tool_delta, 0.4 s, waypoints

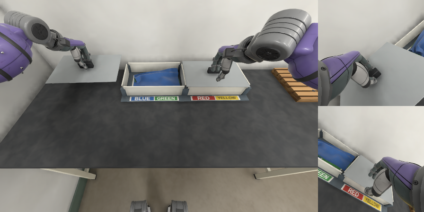R 220 304 370, 0 100 8, 0 -8 100, 35, tips 15 22 124, 22 72 125, 4 72 125, -12 73 121. L -332 342 482, 0 100 3, -14 3 -99, 11, tips 17 -30 124, 22 -58 125, 3 -55 125, -13 -52 121. Base. Head 0 54. Camera 471, 0 81 58, 100 0 0

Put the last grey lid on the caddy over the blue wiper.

R500500500500500500501t500500500i500501500m500500500r500499500 L561489501500500500489t499463482i498523490m501510495r501506497 B500500500
